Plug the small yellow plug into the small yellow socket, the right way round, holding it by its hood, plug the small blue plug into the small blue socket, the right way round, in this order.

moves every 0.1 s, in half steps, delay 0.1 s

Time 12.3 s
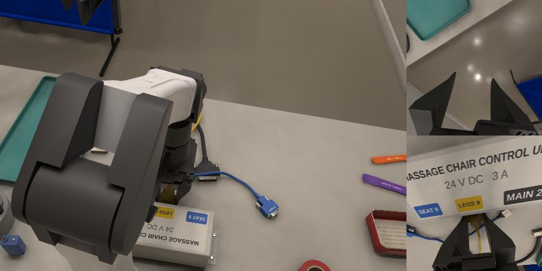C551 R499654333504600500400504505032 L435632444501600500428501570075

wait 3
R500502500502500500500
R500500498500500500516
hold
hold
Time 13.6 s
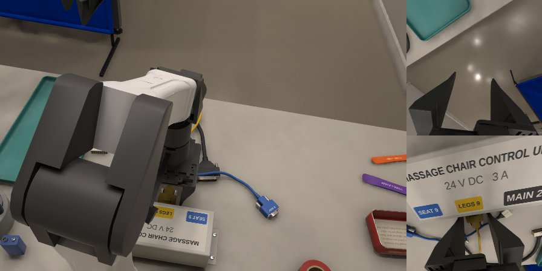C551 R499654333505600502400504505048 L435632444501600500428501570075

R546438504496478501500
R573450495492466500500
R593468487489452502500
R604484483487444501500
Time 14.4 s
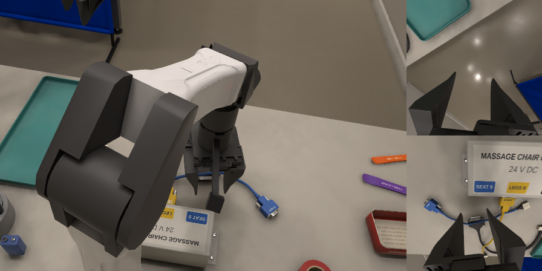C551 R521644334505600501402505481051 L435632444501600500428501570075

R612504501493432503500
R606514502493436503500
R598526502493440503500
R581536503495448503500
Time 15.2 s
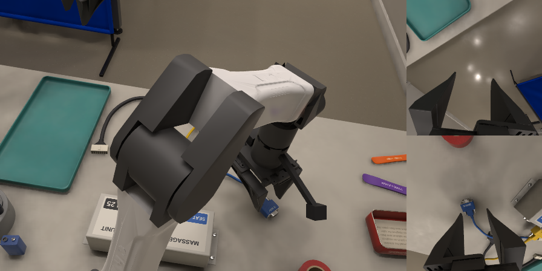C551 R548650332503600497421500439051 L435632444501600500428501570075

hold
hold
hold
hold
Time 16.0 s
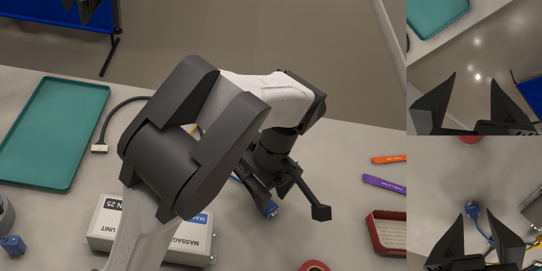C551 R550653333504600498424501435051 L435632444501600500428501570075

R508542512
R507538514
R508530512
R508520510
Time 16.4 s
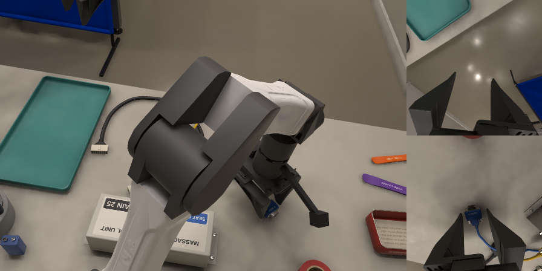C551 R550659334502600498424500435051 L435632444501600500428501570075

R506512509
R503508507504498501500
hold
hold
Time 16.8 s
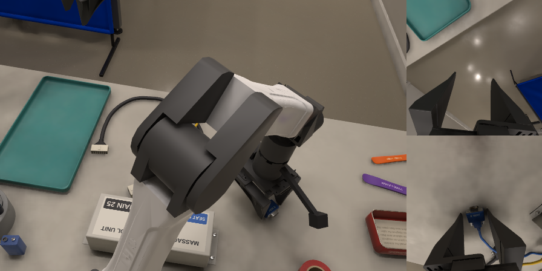C551 R551660335503600499424502434051 L435632444501600500428501570075

hold
R502504502502498500460
R502504502502498500460
R501504504502498500462
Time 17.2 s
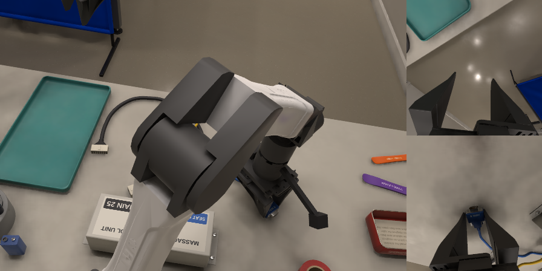C551 R551660335503600499425502434033 L435632444501600500428501570075

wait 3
R499486504
R495466505502502500500
R478454506502512500500
R458448505502524500500
R436460501500538502500
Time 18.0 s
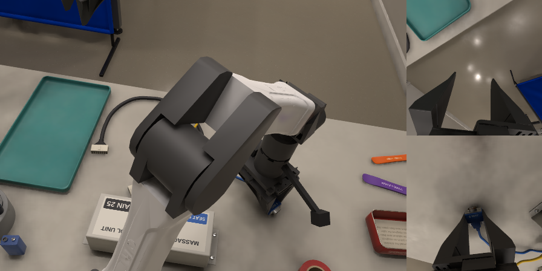C551 R551657336504600501425503434032 L435632444501600500428501570075

R422472500499548504500
R415484496499556504500
R411492495499562504500
R411496495500564502500
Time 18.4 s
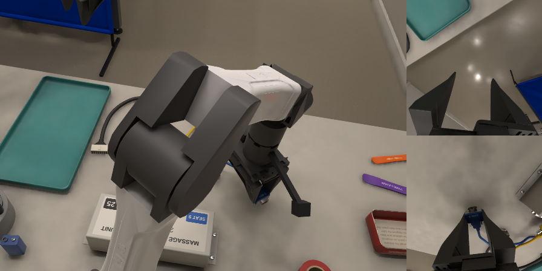C551 R542652338504600501416504446032 L435632444501600500428501570075

R415498498500564500500
R415498498500566500500
R416496501502566498500
R422494502502562498500
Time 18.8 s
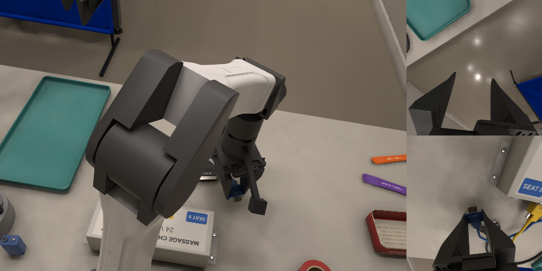C551 R530652338503600500405503469032 L435632444501600500428501570075

R428494501502558498500
R442500494502550498500
R452508486502542498500
R468512479
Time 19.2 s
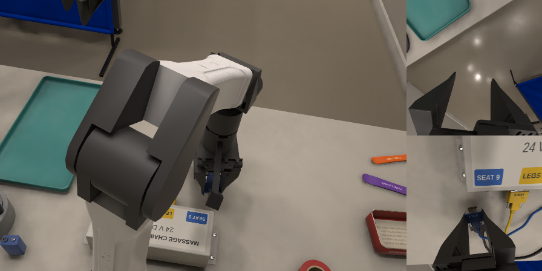C551 R519651338503600500400503493032 L435632444501600500428501570075

R482514480502520498500
R492510488
hold
hold
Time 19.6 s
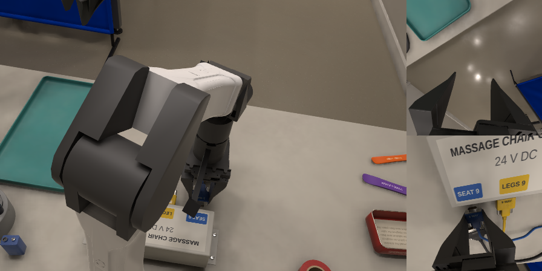C551 R514653334503600499400503504032 L435632444501600500428501570075

hold
hold
R502500502
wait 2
R502502498501506496500
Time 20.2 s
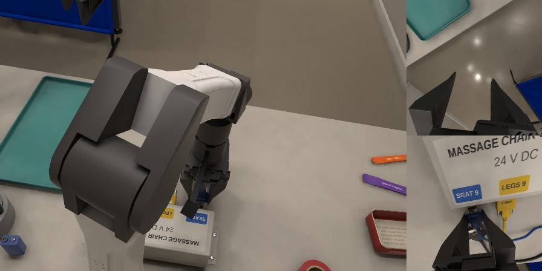C551 R514654334503600499400503505032 L435632444501600500428501570075

R504502493503510495500
R504502491503512495500
R504502491503510495500
R503502495
hold
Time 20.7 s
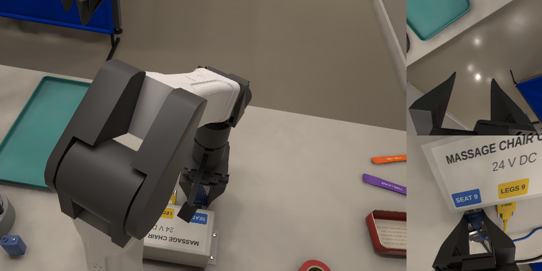C551 R514654333504600500400504509032 L435632444501600500428501570075

R504500501501504496500
hold
hold
hold
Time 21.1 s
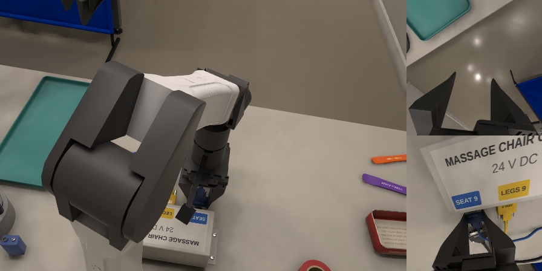C551 R514654332505600500401505510032 L435632444501600500428501570075

hold
R497496477490502500500
R490494453479502502500
R483488427468500505500
R479484406460500508500
R473476386451498510500
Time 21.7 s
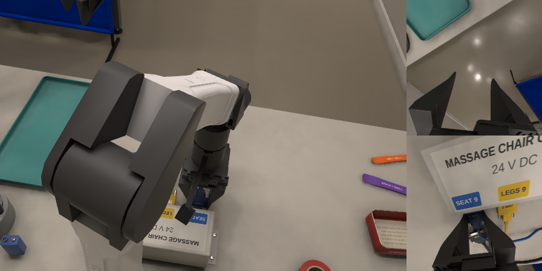C551 R514654331505600499401505510032 L435632444501600500428501570075

R468468364440498512500
R462458345430496514500
R459452328421494516500
R459448328419494517500
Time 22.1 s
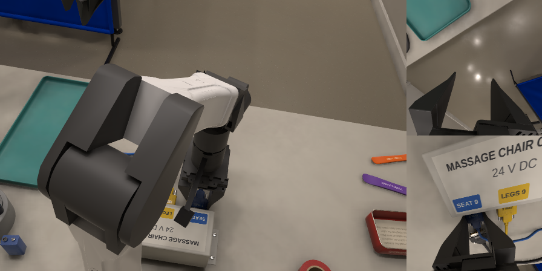C551 R514654330504600498401505510032 L435632444501600500428501570075

R460448334
R461446336421496516500
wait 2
R468460364436498513500
R474472392451498510500
R481482424466498507500
R489492455479500504500
R495498485493500503500
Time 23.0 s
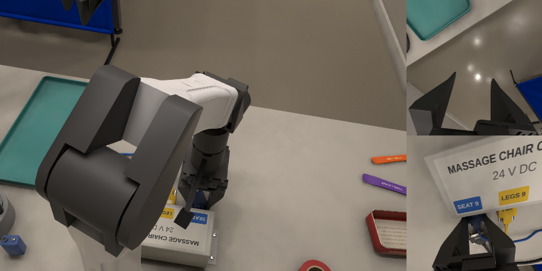C551 R513655329504600498401505510032 L435632444501600500428501570075

R500504508504500501500
R501504513506500501500
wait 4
R500502502502500500500
R500500498500500500516
hold
hold
hold
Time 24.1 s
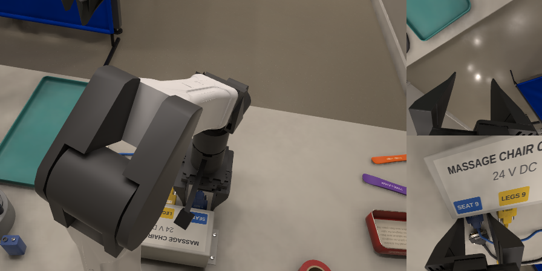C551 R514655331505600500401505510048 L435632444501600500428501570075

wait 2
R500488500
R500474500
R499452504
R499432506
R497416512
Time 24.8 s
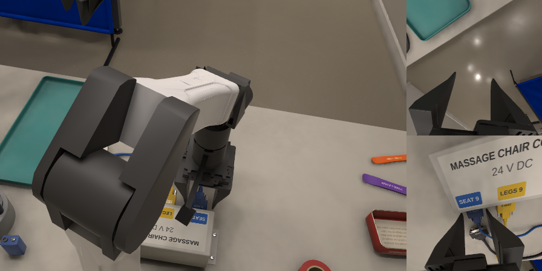C551 R515651332506600502401506510048 L435632444501600500428501570075

R495404515
R495410515
R492426509
R490452498
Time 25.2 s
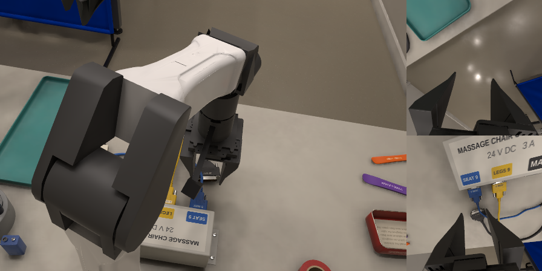C551 R516637338508600505401507509048 L435632444501600500428501570075

hold
hold
hold
hold
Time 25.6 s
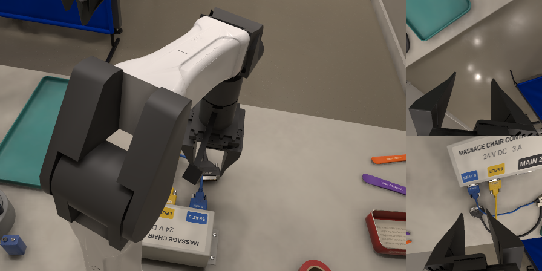C551 R515633337506600501401506509048 L435632444501600500428501570075

hold
hold
hold
hold
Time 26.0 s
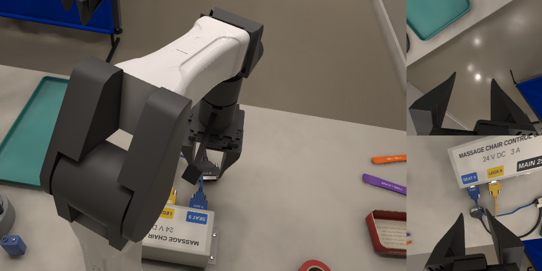C551 R515633337505600501401505509048 L435632444501600500428501570075

hold
hold
hold
hold
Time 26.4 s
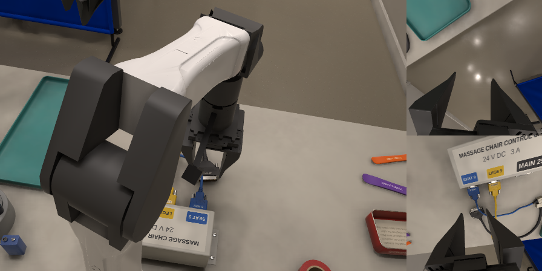C551 R515633337505600501401505509048 L435632444501600500428501570075

done
